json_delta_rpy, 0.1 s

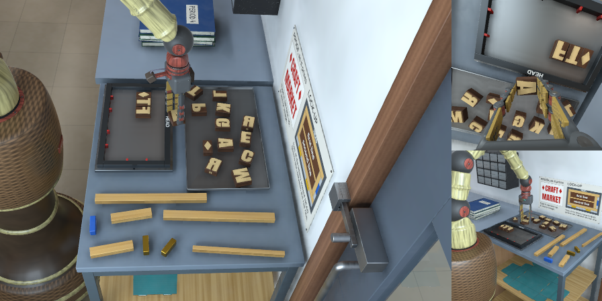R 574 20 88, 0 0 -100, -35 94 0, 49. Base. Camera 573 -1047 1197, 10 63 -77, 99 -5 9

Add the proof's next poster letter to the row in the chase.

{"arm": {"position": {"x": -5.5, "y": 0.0, "z": 0.3}, "rotation": {"roll": -0.2, "pitch": 0.2, "yaw": -8.7}, "grip": 0.30}}
